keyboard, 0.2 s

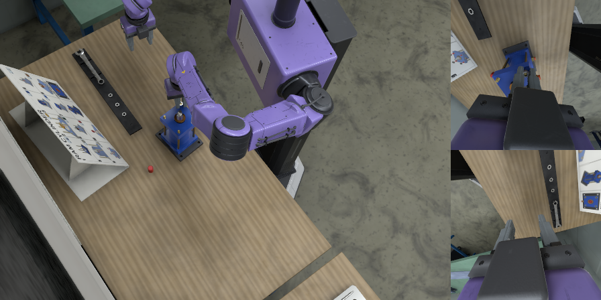R -145 1426 1002, 0 100 0, -89 0 -45, 52. L -10 1511 840, 0 100 0, 97 0 25, 12. Base. Camera 1688, 8 91 41, 100 -9 0

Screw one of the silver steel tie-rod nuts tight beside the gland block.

L> a1 e23 x12
